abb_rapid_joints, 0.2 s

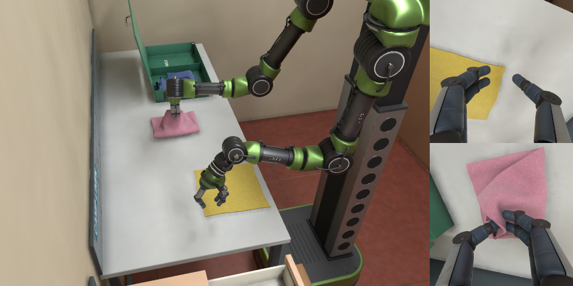R joints 8 21 73 -53 -88 -96, 586 -413 886, -1 -23 -97, 4 97 -23, 0, tips 0 -6 141, 12 9 144, -12 9 144. L joints -10 2 101 -15 -63 -158, 552 163 888, 5 1 -100, 98 17 5, 37, tips 0 28 146, 12 -27 147, -12 -27 147. Torso joints 698. Base. Camera 769 1068 1953, -19 -74 -65, -97 24 1
T_ROB_R: MoveAbsJ [8.0,21.1,72.8,-53.0,-88.0,-96.3], vmax, fine, tool0;
T_ROB_R: g_MoveTo 0.0;
T_ROB_R: Set_thumb [0.0,-5.7,140.7];
T_ROB_R: Set_index [11.5,9.4,144.1];
T_ROB_R: Set_middle [-11.5,8.9,144.3];
T_ROB_L: MoveAbsJ [-10.3,2.3,100.9,-15.1,-62.8,-158.1], vmax, fine, tool0;
T_ROB_L: g_MoveTo 37.4;
T_ROB_L: Set_thumb [0.0,27.8,145.7];
T_ROB_L: Set_index [11.5,-26.7,147.0];
T_ROB_L: Set_middle [-11.5,-26.7,146.8];
Set_torso [697.6];
Set_base [0.0,0.0,0.0];

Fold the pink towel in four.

T_ROB_R: MoveAbsJ [8.0,21.3,70.6,-52.1,-87.1,-94.9], vmax, fine, tool0;
T_ROB_R: Set_thumb [0.0,15.2,128.0];
T_ROB_R: Set_index [11.5,-9.9,134.3];
T_ROB_R: Set_middle [-11.5,-10.0,134.5];
T_ROB_L: g_MoveTo 37.3;
T_ROB_L: Set_thumb [0.0,27.9,145.6];
T_ROB_L: Set_index [11.5,-26.9,146.9];
T_ROB_L: Set_middle [-11.5,-26.5,146.7];
Set_base [0.0,-0.1,0.0];
